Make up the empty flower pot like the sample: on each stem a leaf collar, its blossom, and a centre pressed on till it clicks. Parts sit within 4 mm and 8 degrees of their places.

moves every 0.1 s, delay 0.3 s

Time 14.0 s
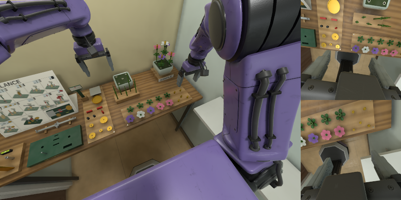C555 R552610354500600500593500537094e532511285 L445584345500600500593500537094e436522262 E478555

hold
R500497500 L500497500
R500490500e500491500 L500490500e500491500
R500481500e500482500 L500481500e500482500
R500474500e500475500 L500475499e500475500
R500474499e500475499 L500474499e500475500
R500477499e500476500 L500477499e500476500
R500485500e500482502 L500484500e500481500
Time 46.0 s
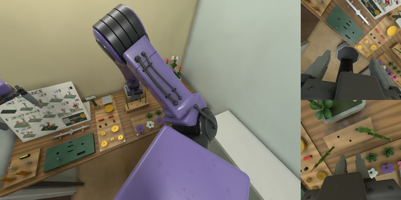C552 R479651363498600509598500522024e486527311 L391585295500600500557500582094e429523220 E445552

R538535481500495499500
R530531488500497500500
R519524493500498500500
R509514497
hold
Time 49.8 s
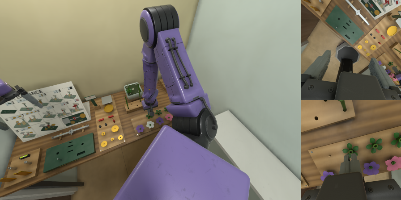C552 R500667350497600508595500532007e507530334 L391585295500600500557500582094e429523220 E445552

hold
hold
hold
hold
hold
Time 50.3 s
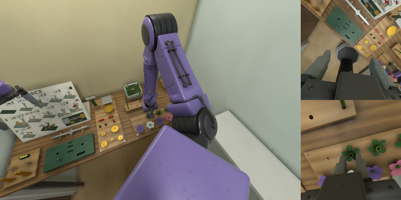C552 R500673350497600508595500532024e508534338 L391585295500600500557500582094e429523220 E445552

R500508499
R500515499
R500518499
R500515499
R500509500
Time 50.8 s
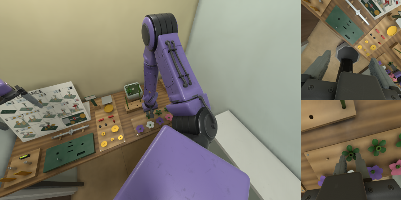C552 R500673350497600508595500532024e508535338 L391585295500600500557500582094e429523220 E445552

R500504499
R500501499
hold
R500500500
R500500500500500500484
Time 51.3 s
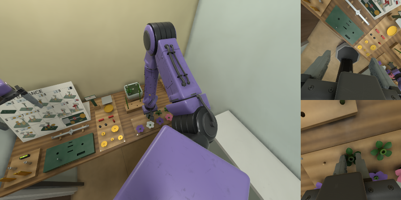C552 R500679350497600508595500532024e509541342 L391585295500600500557500582094e429523220 E445552

hold
R500500500
hold
hold
R500500500500500500495
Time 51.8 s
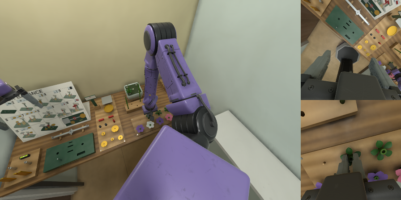C552 R500679350497600508595500532013e509541342 L391585295500600500557500582094e429523220 E445552

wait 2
R500492500
R500481500
R501465502
R501452505
R501444511
R502442518
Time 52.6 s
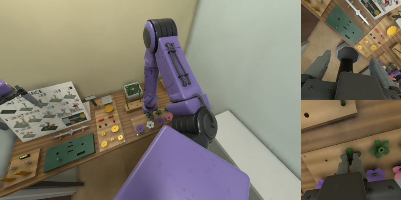C552 R500677350497600508595500532013e509538341 L391585295500600500557500582094e429523220 E445552

R501444527
R499447534
R496451540
R493455544
R488460547e489502493
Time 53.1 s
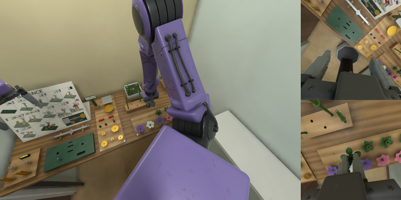C552 R500649358497600509595500532013e505519321 L391585295500600500557500582094e429523221 E445552

R483465550e489507502
R477470551500500500500e489513510
R472476551e490516517
R466484548e488521521
R463492544e488525523
